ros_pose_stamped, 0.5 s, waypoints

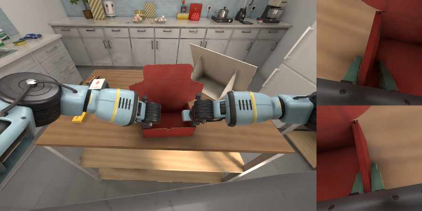R 514 -217 28, 48 -3 -87, -7 -100 0, 9. L 528 23 25, 49 18 -85, -1 -98 -21, 34. Base. Head -7 46. Camera 146 -8 534, 69 -8 -72, -11 -99 0
right_pose: {position: {x: 0.5145, y: -0.2172, z: 0.0276}, orientation: {x: 0.967, y: -0.033, z: 0.251, w: 0.008}}
right_gripper: {position: 0.0090}
left_pose: {position: {x: 0.5283, y: 0.0226, z: 0.0249}, orientation: {x: -0.962, y: 0.032, z: -0.250, w: 0.103}}
left_gripper: {position: 0.0345}
base: {forward: 0.0000, left: 0.0000, turn_left: 0.000}
head: {pan: -0.115, tilt: 0.804}

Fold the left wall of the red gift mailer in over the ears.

right_pose: {position: {x: 0.5150, y: -0.2170, z: 0.0226}, orientation: {x: 0.966, y: -0.030, z: 0.257, w: 0.007}}
right_gripper: {position: 0.0005}
left_pose: {position: {x: 0.5286, y: 0.0222, z: 0.0235}, orientation: {x: -0.966, y: 0.029, z: -0.257, w: -0.007}}
left_gripper: {position: 0.0185}
base: {forward: 0.0001, left: 0.0002, turn_left: 0.000}
